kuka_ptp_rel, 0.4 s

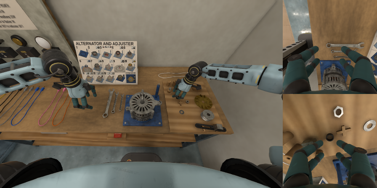R joints 100 49 -124 92 -77 55 52, 508 -236 42, 4 17 -98, -96 27 0, 32, tips 18 -24 131, 19 24 131, -19 24 131, -19 -24 131. L joints 108 73 -108 128 -86 86 54, 379 259 164, 1 0 -100, 100 0 1, 55, tips 19 35 132, 19 -36 131, -19 -35 131, -19 35 131. Torso joints 738. Base. Head 0 54. Camera 126 0 576, 58 0 -81, 0 -100 0

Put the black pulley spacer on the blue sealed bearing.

R: PTP_REL {A1 -2.44, A2 -1.04, A3 -0.19, A4 -1.60, A5 -0.60, A6 -1.99, A7 -0.34}
L: GRIP(54.6)
